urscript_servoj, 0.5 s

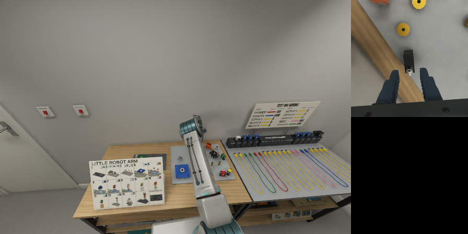R joints -5 70 -30 60 33 58 94, 719 -105 99, 0 0 -100, -87 49 0, 32. Torso joints 589. Base. Camera 11 139 858, 81 -10 -57, -12 -99 0
servoj([-0.0845, 1.2146, -0.5201, 1.0467, 0.5804, 1.0146, 1.6397])
rq_move(180)
set_torso([0.589])
set_base([0.000, 0.000, 0.0000])

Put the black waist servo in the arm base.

servoj([-0.0666, 1.3079, -0.4911, 1.0128, 0.5976, 0.9415, 1.6276])
set_base([0.000, 0.000, -0.0004])
